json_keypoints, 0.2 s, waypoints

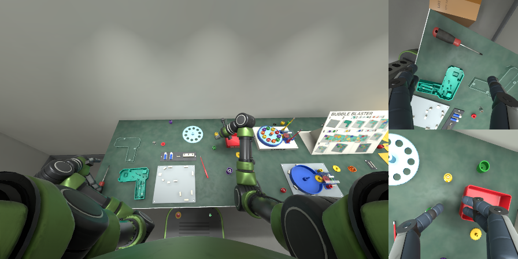R 560 -188 851, 34 -2 -94, 33 -93 14, 34, tips 0 -27 145, 12 25 146, -12 25 146. L 298 481 913, 1 0 -100, 94 34 1, 126, tips 0 75 145, 12 -74 147, -12 -74 147. Base. Head 0 54. Camera 105 0 1565, 58 0 -81, 0 -100 0
{"right": {"points": [519.5, -185.7, 963.5, 551.3, -162.4, 846.9, 569.2, -213.2, 854.3], "thumb": [0.0, -26.6, 145.4], "index": [11.5, 24.8, 146.5], "middle": [-11.5, 25.0, 146.3]}, "left": {"points": [296.9, 480.5, 1033.3, 366.5, 505.5, 913.9, 229.1, 455.9, 912.7], "thumb": [0.0, 75.2, 145.4], "index": [11.5, -74.1, 146.5], "middle": [-11.5, -74.1, 146.5]}, "base": [0.0, 0.0, 0.000], "head": [0.000, 0.950]}

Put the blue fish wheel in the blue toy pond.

{"right": {"points": [566.8, -127.3, 968.3, 580.7, -102.3, 848.6, 600.0, -153.3, 852.7], "thumb": [0.0, -27.2, 145.5], "index": [11.5, 24.9, 146.4], "middle": [-11.5, 25.1, 146.3]}, "left": {"points": [297.8, 479.2, 1034.3, 366.6, 504.3, 914.4, 229.0, 455.2, 914.1]}, "base": [0.1, -0.3, 0.000]}
